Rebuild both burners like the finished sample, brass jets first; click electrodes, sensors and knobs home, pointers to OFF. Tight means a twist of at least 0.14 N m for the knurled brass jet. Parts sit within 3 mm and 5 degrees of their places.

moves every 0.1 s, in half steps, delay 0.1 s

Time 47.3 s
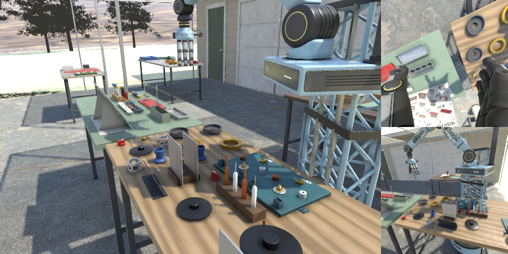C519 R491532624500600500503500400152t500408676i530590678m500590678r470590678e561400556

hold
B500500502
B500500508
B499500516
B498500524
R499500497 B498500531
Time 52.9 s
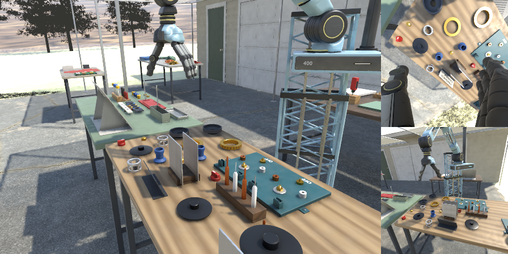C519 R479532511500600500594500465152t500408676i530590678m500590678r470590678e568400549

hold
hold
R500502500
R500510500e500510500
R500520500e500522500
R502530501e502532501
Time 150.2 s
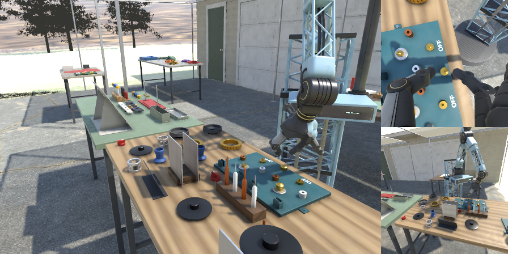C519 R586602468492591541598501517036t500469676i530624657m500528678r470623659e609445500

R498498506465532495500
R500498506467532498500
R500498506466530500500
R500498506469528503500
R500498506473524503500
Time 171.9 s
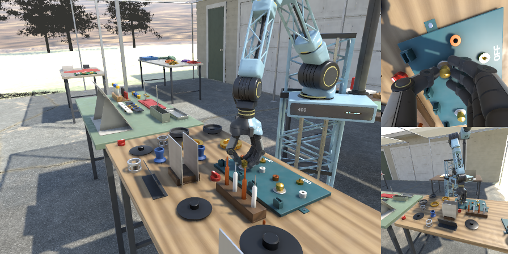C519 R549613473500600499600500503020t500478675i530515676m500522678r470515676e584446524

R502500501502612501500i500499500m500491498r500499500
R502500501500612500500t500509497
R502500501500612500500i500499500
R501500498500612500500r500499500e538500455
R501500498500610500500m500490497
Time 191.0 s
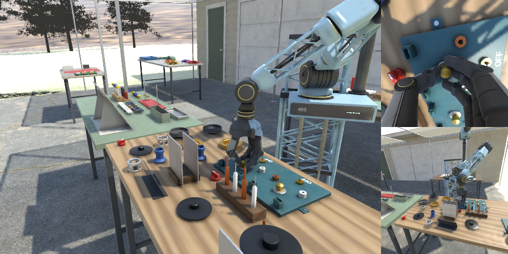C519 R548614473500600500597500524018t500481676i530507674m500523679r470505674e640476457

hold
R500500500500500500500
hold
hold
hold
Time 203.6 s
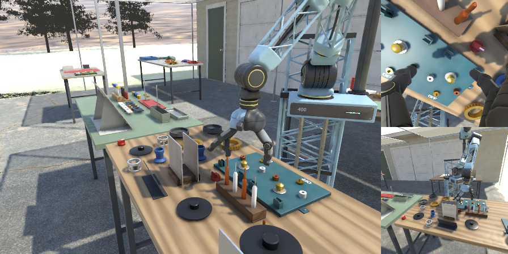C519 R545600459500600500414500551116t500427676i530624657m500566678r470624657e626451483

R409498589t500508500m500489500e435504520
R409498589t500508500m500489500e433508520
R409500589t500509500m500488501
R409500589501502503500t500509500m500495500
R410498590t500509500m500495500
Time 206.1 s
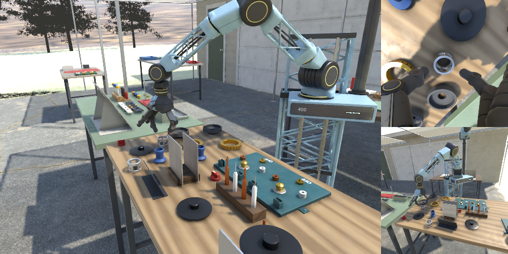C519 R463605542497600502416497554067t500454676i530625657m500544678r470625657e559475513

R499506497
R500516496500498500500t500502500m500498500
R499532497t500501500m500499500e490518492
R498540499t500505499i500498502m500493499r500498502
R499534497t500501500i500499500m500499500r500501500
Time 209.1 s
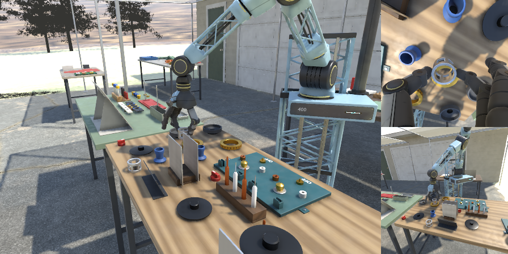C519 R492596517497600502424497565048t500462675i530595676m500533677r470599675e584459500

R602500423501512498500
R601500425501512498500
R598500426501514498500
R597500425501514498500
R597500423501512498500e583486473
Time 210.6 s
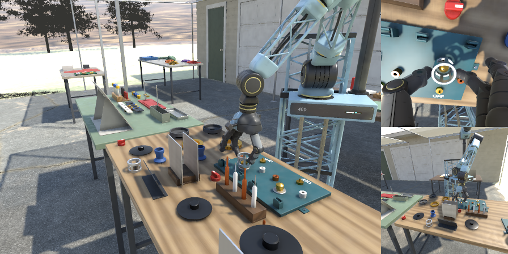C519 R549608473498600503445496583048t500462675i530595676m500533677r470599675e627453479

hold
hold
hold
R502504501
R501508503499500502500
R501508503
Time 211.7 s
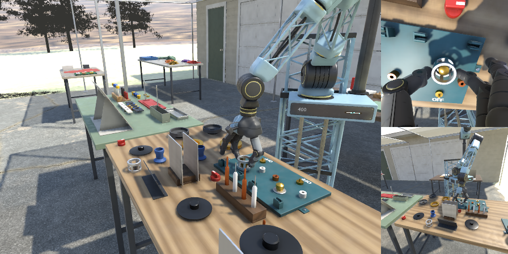C519 R549611474498600503445496583048t500462675i530595676m500533677r470599675e626455479

R500500500
hold
hold
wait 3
R501500498
Rt500511498m500483496
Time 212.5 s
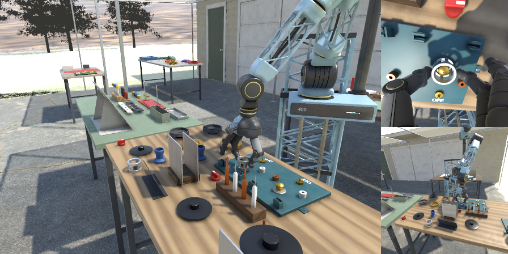C519 R549612474498600503445496583048t500462675i530595676m500533677r470599675e625455479

R501502498t500504499m500494499
Rt500499500m500501500
hold
R500498500t500499500
R500482500t500499500m500500499
R496464500t500497500m500502500
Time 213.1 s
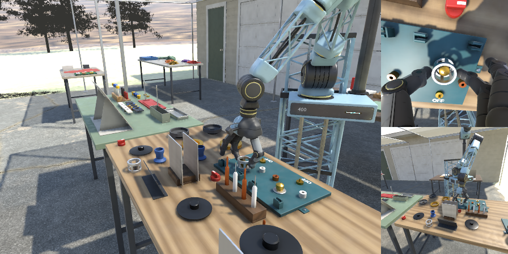C519 R549611473498600503445496583052t500461675i530595676m500535678r470599675e626454479

R482436502500502500500t500493500i500510495m500508500r500508495
R463412501500506500500i500517491m500509500r500514491
R435398503500512500500i500517491m500506500r500519487
R409396504501516498500i500516489r500516489
R387404504501518498500i500514490m500501501r500512491
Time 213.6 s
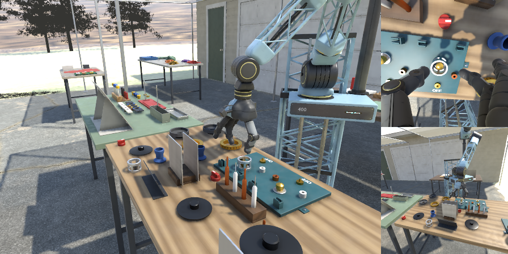C519 R541593474497600502449497586065t500455675i530609669m500543677r470611667e630448485

R378418505500520500500i500511491r500507494
R376444507500520500500
R374472506500520500500r500503498e418552469
R372492505500520500500i500503497r500504496
R375500504500522500500i500503497r500503497
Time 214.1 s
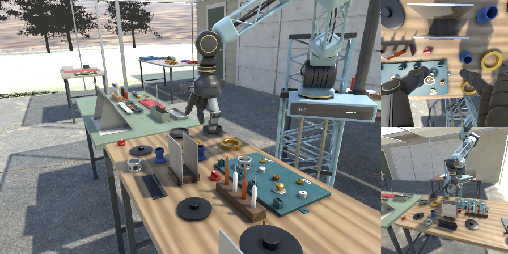C519 R510574475499600503465497594067t500454675i530620661m500544678r470622660e614455482

R376500507499522502500
R376504507499520502500i500503497
R376514507497520501500i500503497
R374528506497520501500i500503497
R374550506499520502500i500507494e391600512
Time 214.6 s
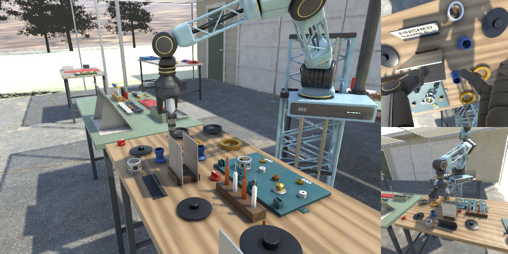C519 R476575477500600504484496599067t500454675i530618663m500544678r470625657e587474480

R378572505499520502500e392612519
R392586504497518503500i500508493e400610527
R410590507497516503500i500503497
R438586505497510503500
R463576501497506503500
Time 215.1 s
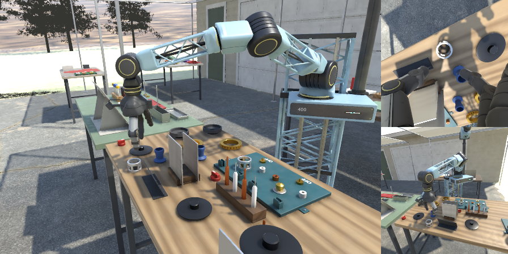C519 R446593479501600504501496600067t500454675i530625657m500544678r470625657e559503486

R483552500
R496530500
R501512498499500502500
hold
hold
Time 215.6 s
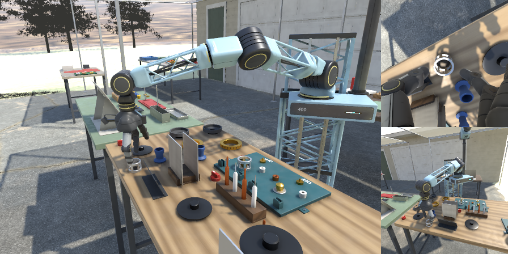C519 R441605479500600503504497600067t500454675i530625657m500544678r470625657e553512488

R500500500
R500502500
R500508500
R502516501t500501501m500498500
R502528501m500499500
R502538501t500504500i500498502m500493499r500498502
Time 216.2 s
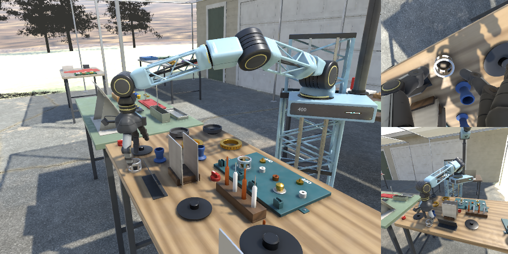C519 R441608479500600503504497600066t500454676i530625657m500544678r470625657e553513488

R500534500t500501500i500500501m500498500r500500501
R500520500t500502500m500498500
R500508500t500508499i500498502m500490499r500497502
Rt500501500i500500499m500499500r500500499
Rt500501500r500503497
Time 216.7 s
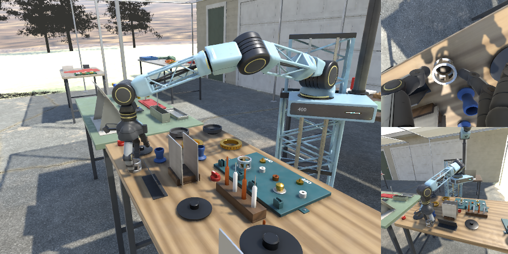C519 R441614479500600503504497600058t500457676i530623658m500539678r470623659e552516488

Rt500501500m500501500r500505495
Rt500505500m500500501
Rm500500501
Rt500501500m500501500
Rt500505499i500504496m500490498r500504497
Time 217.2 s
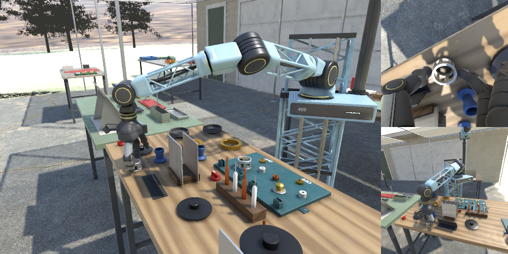C519 R441614479500600503504497600053t500461676i530619662m500538679r470620661e552516488

Rt500510498i500501500m500481496r500501500
Rt500515496i500496503m500476493r500496503
Ri500494505m500479494r500491507
Rt500516496i500492506m500478494r500491507
Ri500492506r500495503
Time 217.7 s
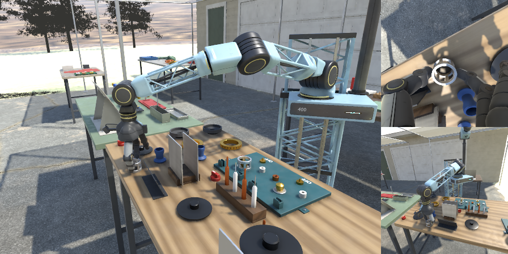C519 R441614479500600503504497600048t500463675i530616664m500534678r470614666e552516488

Ri500493505r500498501
R502496501r500499501
R500482500i500498501r500495503
R500462500
R503434499r500497502e511470500
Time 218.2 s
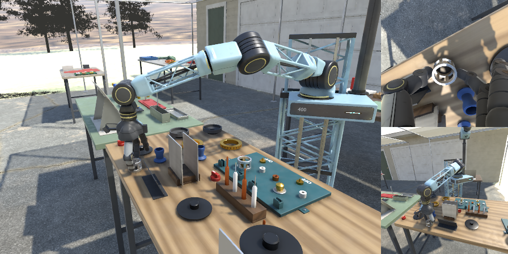C519 R441613479500600503504497600048t500463675i530607671m500534678r470608670e553515488

R508408497i500497502r500497502e518456498
R527396491500498500500e534438489
R547392483500496500500i500496502r500499500
R574392473501494498500i500499500
R596396466503494499500
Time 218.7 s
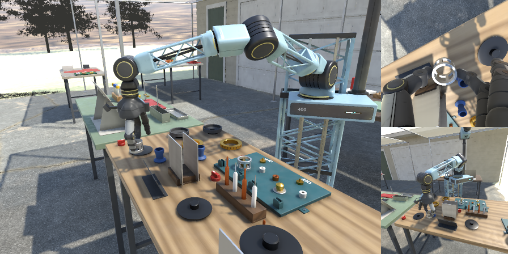C519 R448587477499600502502498600048t500463675i530603673m500534678r470603673e565495484

R610414463503492499500i500497501r500497501
R618436459501492498500i500495502r500495502e609418466
R618466459501492498500
R618488459503492499500i500495502r500495502
R619498457503492499500
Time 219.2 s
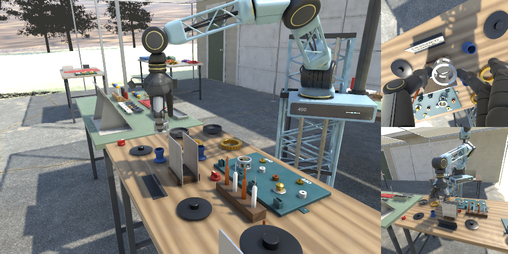C519 R475570467499600502496498600048t500463675i530599674m500534678r470599674e588476477

R618500459501492498500
R618500459501492498500e596460489
R618498459503492499500e595464491
R619500457503492499500e592464499
R617500461501492498500e588466503
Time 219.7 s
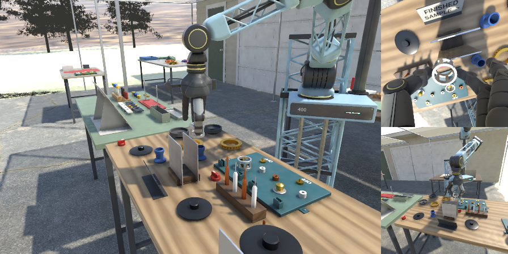C519 R510570454499600503487497599048t500463675i530596676m500534678r470596676e620461473

R615504462501492498500
R618512459501492498500
R618532459501492498500
R615550460501492498500
R614572459501490498500
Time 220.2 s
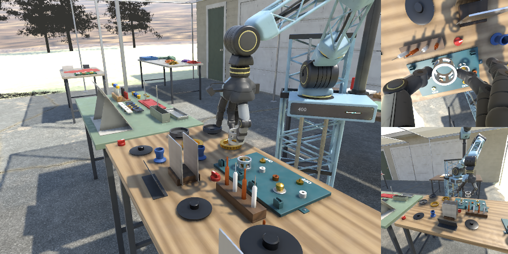C519 R539574444499600502481497598048t500463675i530596676m500534678r470596676e639455475

R614584459501492498500e561518480
R600590467500494500500
R581590473500494500500
R551582483
R527570491
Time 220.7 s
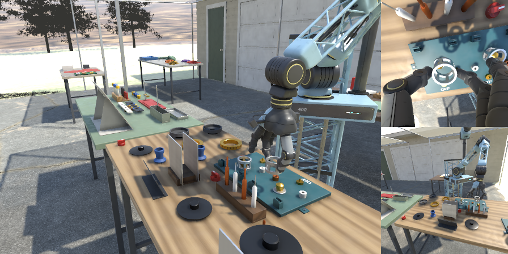C519 R567596434499600503474497596048t500463675i530596676m500534678r470596676e653460470

R512550496
R504530500
R499512502500498500500
hold
hold
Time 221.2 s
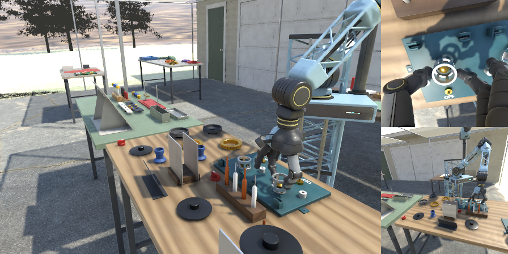C519 R570609433499600503473497596048t500463675i530596676m500534678r470596676e652465465

hold
R501502498
R501508498
R501510498
R500508500
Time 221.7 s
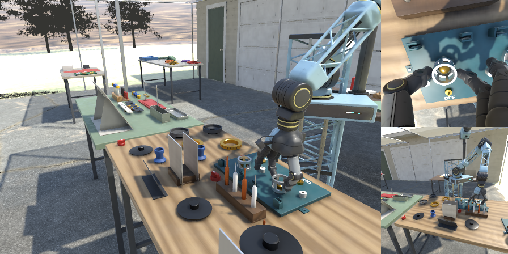C519 R571610432499600503473497596048t500463675i530596676m500534678r470595676e652465465

R500508500
R500508500
R498508499
R499508502
hold
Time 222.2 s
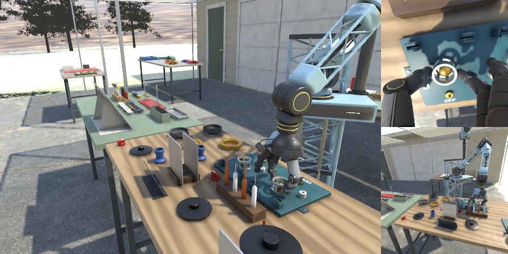C519 R570612432499600503473497596048t500464675i530596676m500534678r470596676e651467463

R500498500
hold
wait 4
R499500502t500508498m500487497
R499502502t500501500m500499500
Rt500499500m500501500
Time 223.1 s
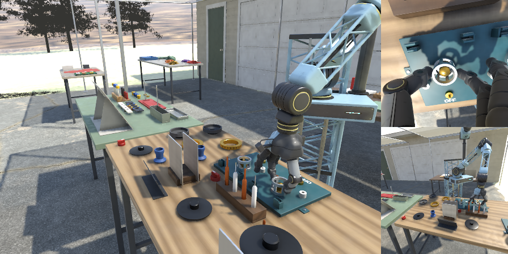C519 R570612432499600503473497596048t500464675i530596676m500535678r470595676e651467463

R500498500
R500484500t500499500m500500499
R500464500t500499500m500501500
R497436501t500495500m500504500
R492412505t500498500i500510495m500501500r500510495
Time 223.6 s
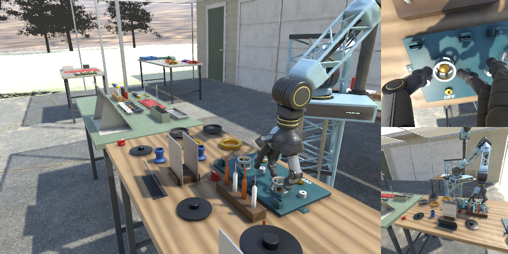C519 R570607432499600503473497596052t500462675i530596676m500537678r470595676e652465465

R473400515t500499500i500519489r500519489
R451398528i500520488r500520488
R427404541i500517488m500499500r500518488
R410414552i500511491r500511492e460476528
R398440560i500508494r500507494
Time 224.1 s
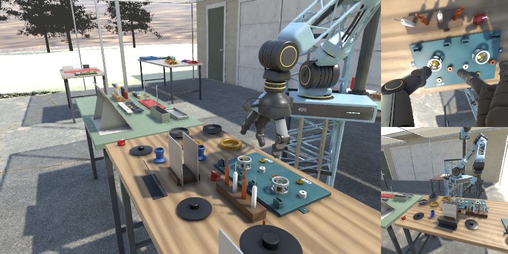C519 R558580440499600503473497596055t500460675i530618662m500538678r470620662e651453477

R394468560r500503497
R393488562r500504496
R393498562r500503497
R393500562
R395500563i500501499
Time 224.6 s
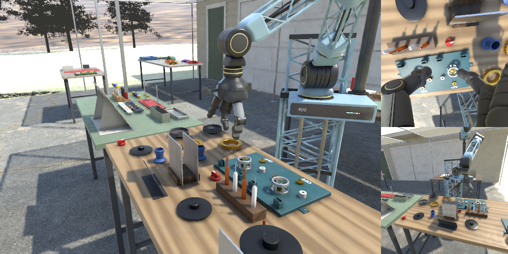C519 R530574457499600503472497596055t500460675i530624658m500538678r470620661e633453479

R396500561r500503497e423526494
R396500561
R396500561r500503497
R393500562i500502498r500503497
R395500563r500503497
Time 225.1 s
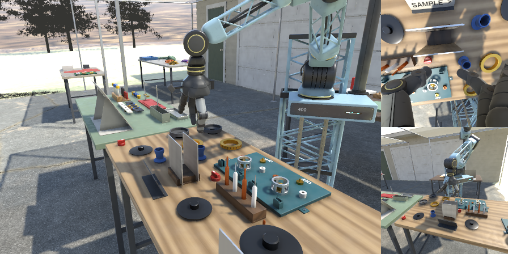C519 R501574474500600503473497596055t500460675i530623658m500538678r470617663e610459480

R396502561
R396504561501500503500r500505496
R398512560e415548515
R413532550r500505496
R431552540r500505496
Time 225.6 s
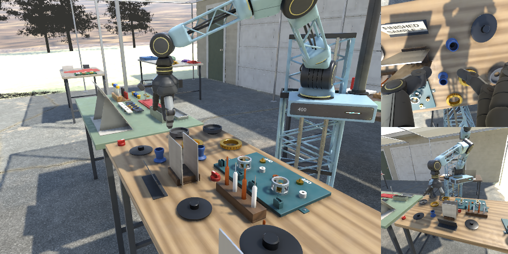C519 R473576491499600504472496596055t500460675i530623659m500538678r470620662e586470485

R455570528r500504496
R475582514
R492580503r500504496
R500570500
R503550499
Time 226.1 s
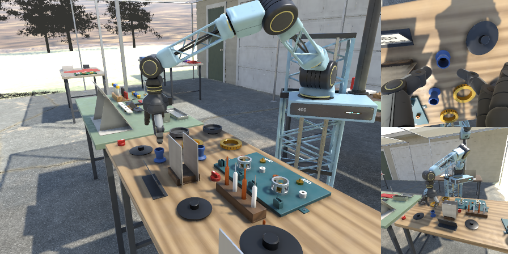C519 R464595496499600504473496596055t500460675i530623659m500538678r470621661e572482486

R501530498
R500512500
hold
hold
hold
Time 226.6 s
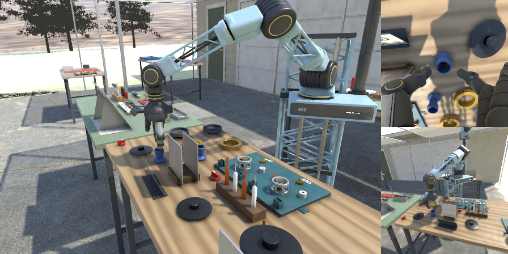C519 R464601496498600504473496596055t500460675i530623659m500538678r470621660e571485485

R501508498
R503516499t500501500i500502498m500499500r500503497
R502528501t500504500m500495500
R500534500e493520491
R499530502i500502498m500495499
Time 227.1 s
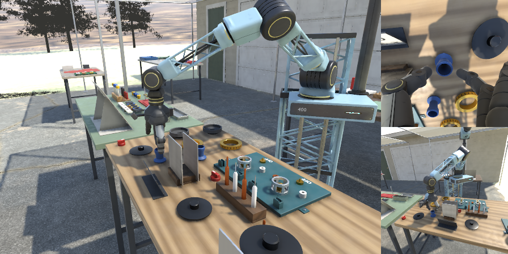C519 R464606496499600504473496596051t500461675i530622659m500536678r470620661e570487485

R500520500t500500501m500499500
R502508501t500501500m500498500
Rt500506499i500501499m500490498r500502498
Rt500501500i500503497m500501500r500505496
Rt500503500i500503497m500497500r500504496
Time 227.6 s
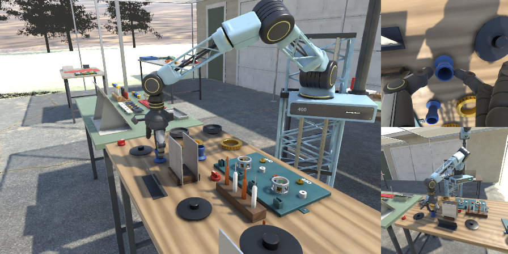C519 R464609496498600504473496596041t500465675i530621661m500529677r470619662e569489484

Rt500508499i500500499m500490498r500501499
Rt500513497i500497503m500481495r500496503
Rt500514496i500494505m500481494r500494505
Rt500515496i500494504m500480494r500494505
Ri500493505r500496503
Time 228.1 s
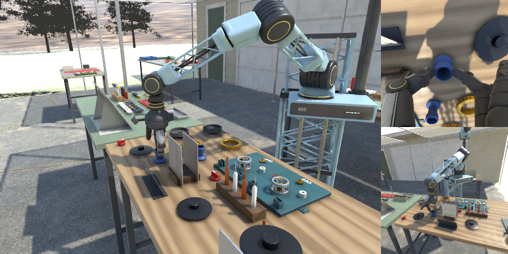C519 R464609496498600504473496596035t500468675i530616665m500526677r470613666e569489484

Rr500496503
Ri500493504m500480493
hold
R500496500i500495503r500498501
R500484500i500494503
